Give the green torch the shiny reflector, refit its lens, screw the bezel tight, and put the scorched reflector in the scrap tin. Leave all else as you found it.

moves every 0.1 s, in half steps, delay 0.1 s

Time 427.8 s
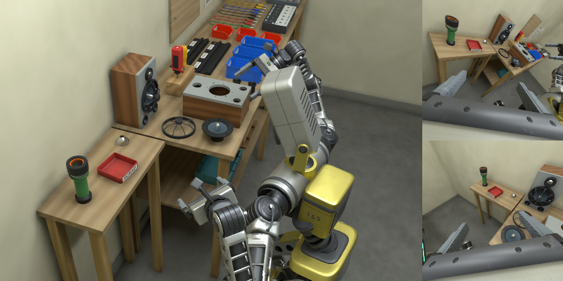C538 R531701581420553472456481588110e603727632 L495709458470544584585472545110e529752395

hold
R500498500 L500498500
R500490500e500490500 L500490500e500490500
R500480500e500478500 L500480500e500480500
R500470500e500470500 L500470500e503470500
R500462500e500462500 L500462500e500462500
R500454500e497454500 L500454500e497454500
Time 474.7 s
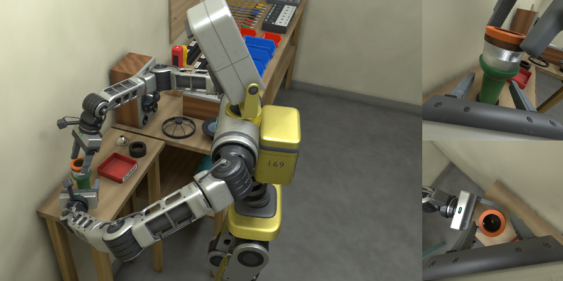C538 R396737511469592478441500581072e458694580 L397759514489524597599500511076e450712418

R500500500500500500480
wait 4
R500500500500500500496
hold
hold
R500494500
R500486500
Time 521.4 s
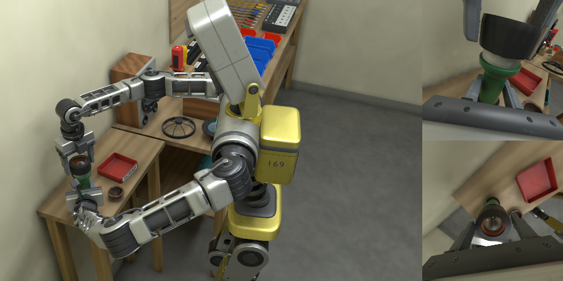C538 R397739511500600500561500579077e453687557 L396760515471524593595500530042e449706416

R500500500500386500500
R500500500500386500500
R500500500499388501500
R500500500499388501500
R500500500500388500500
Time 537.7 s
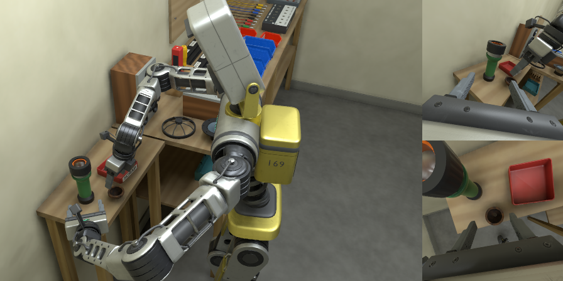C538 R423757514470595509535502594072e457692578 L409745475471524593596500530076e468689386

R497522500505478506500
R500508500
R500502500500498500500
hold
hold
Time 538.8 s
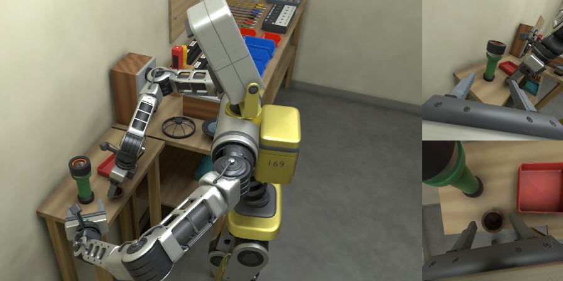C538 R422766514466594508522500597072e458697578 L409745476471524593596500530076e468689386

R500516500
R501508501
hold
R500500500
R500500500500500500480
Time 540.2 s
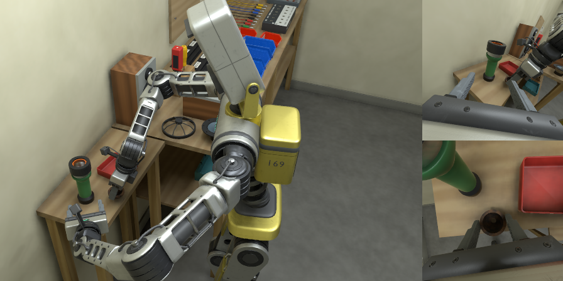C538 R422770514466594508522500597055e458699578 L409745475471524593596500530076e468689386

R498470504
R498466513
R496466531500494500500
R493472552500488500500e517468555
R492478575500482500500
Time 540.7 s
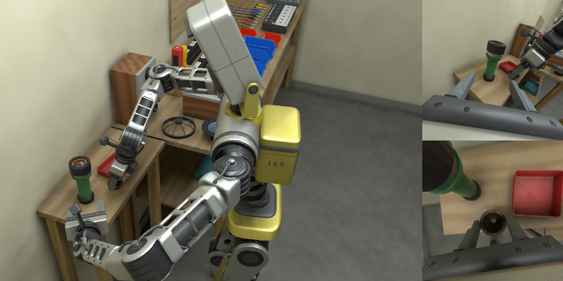C538 R421761519466594507519500598055e459695582 L409745475471524593596500530076e468689386

R490482590500480500500
R489490597500480500500
R489496592500480500500
R493498569500480500500
R497500544500480500500
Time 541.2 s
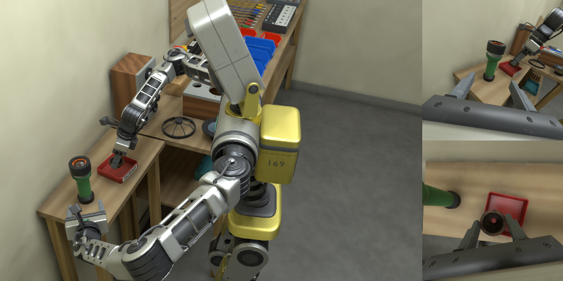C538 R419758543465594500501500600055e470689603 L409745476471524593596500530076e468689386

R498500521
R497500506501496501500
hold
R501500499
hold
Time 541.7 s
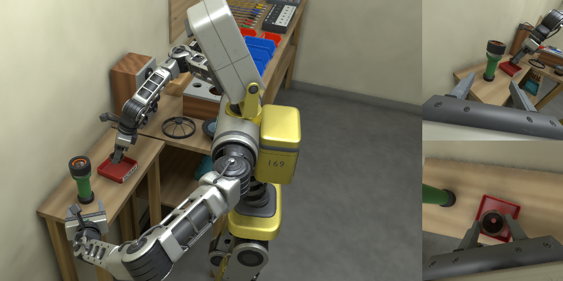C538 R418758547465594498493500600055e475689607 L409745475471524593596500530076e468689386

hold
R500518500
R500536500
R500542500
R501536499
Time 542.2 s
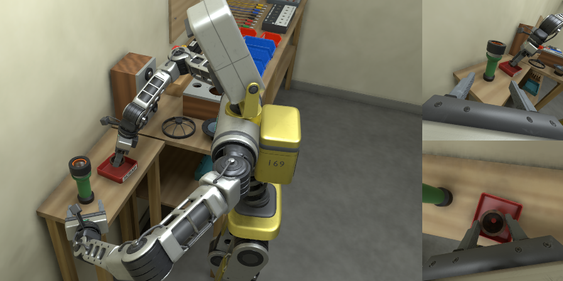C538 R418763547465594498494500600055e474691607 L409745475471524593596500530076e468689386

R500528500e496506496
R500520500
R499510499
R501504499499500499511
hold
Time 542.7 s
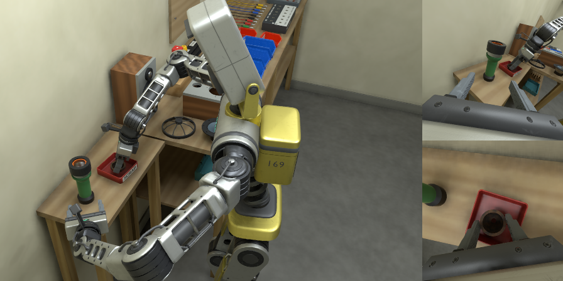C538 R418769546465594498494500600056e474693606 L409745475471524593596500530076e468689386

hold
hold
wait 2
R500488500
R500474500500500500518
R500452500
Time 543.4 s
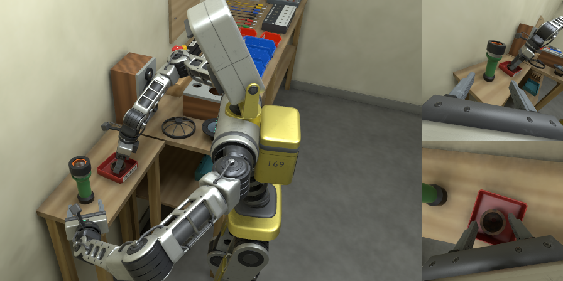C538 R418767546465594497494500600066e474693606 L409745475471524593596500530076e468689386

R500432500
R499418499
R500414500
R500418500
R500424500e503460500
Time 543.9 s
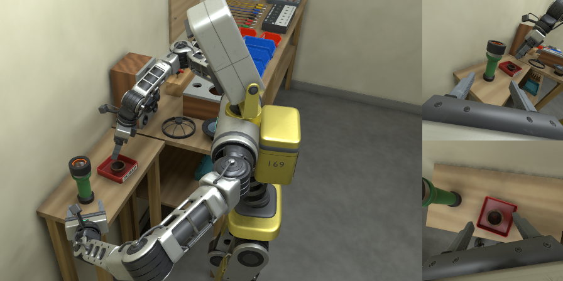C538 R419747546465594497494500600084e475685608 L409745475471524593596500530076e468689386

R500442500 Le499494501
R500462500
L500500500
R499498501
hold
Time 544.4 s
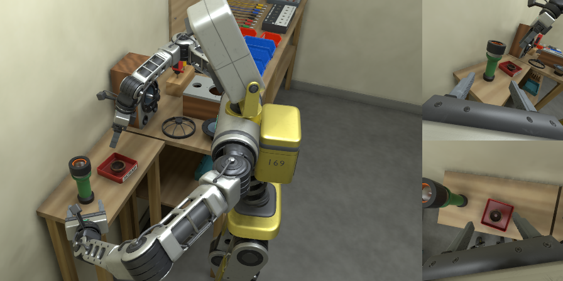C538 R419736546465594497494500600084e476677609 L409745475471524593596500530076e468689386

hold
hold
hold
hold
hold
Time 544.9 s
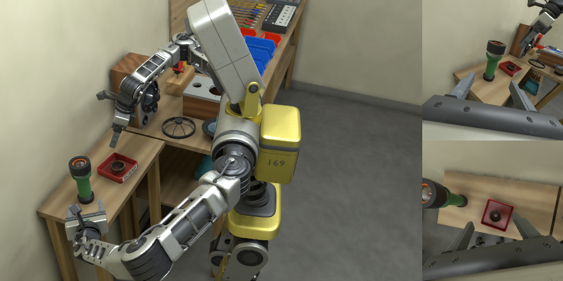C538 R418736546465594497494500600084e476677609 L409745475471524593596500530076e468689386

hold
hold
hold
hold
hold
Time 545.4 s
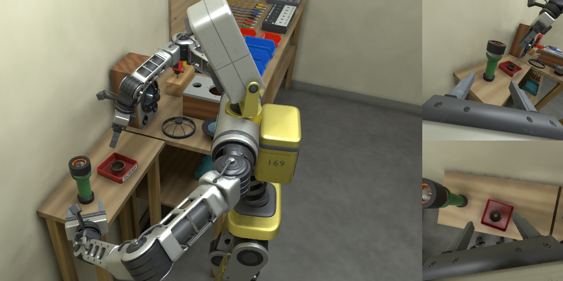C538 R418736547465594497494500600084e476677609 L409745475471524593596500530076e468689386

done
